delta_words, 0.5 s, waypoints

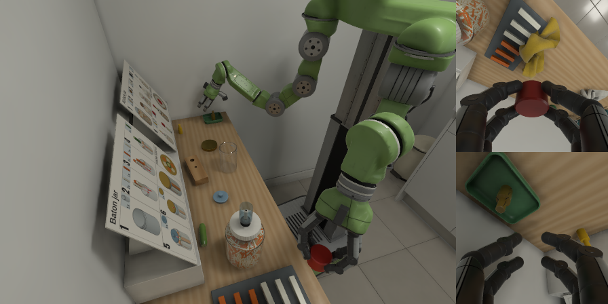R -144 684 1180, -47 87 15, -33 -2 -94, 24, tips 18 -20 147, 18 20 146, -18 20 146, -18 -20 146. L 180 478 229, -25 91 -33, 79 0 -61, 23, tips 19 19 146, 18 -20 146, -18 -21 146, -18 21 146. Base. Camera 796, -1 66 75, 100 1 0

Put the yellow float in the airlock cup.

R left 101 up 8 near 107 ccw 12 tipright 1 close 1t500501499i500500500m500500500r500500500 L right 0 tipaway 0 close 15t499480491i502531484m502533484r502469486 B500500500
